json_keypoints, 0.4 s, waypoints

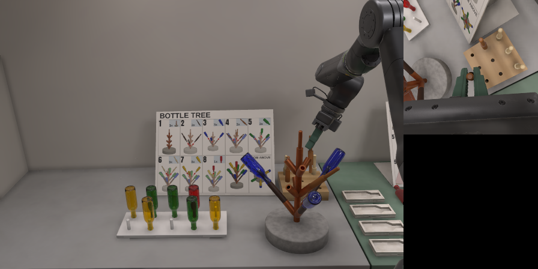R 541 -390 191, 35 29 -89, 24 -95 -22, 9. Base. Camera -10 685 712, 64 -67 -37, -73 -68 -5
{"arm": {"points": [498.8, -424.8, 298.0, 537.5, -375.8, 194.5, 544.4, -403.4, 188.1]}, "base": [0.0, 0.0, 0.000]}

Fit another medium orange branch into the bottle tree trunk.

{"arm": {"points": [536.8, -339.1, 348.3, 541.9, -261.3, 256.5, 543.7, -277.9, 244.8]}, "base": [-0.1, 0.0, 0.000]}
